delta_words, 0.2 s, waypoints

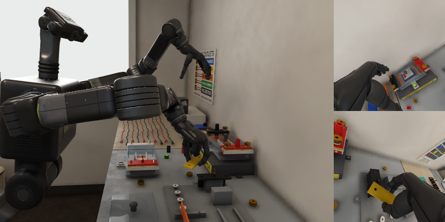R 102 322 791, 0 100 0, 87 0 -49, 29, tips 15 26 124, 24 69 125, 6 69 125, -10 43 56, -22 42 51. L 123 56 1073, 0 100 0, -99 0 -13, 96, tips 15 12 123, 21 -106 124, 4 -106 125, -13 -107 122, -28 -104 102. Base. Camera 442, 0 19 98, 100 -3 0

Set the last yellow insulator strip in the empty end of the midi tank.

R left 18 away 28 ccw 11 close 15t501521493i499490498m500490496r500500500l500500500 L right 0 B500500500
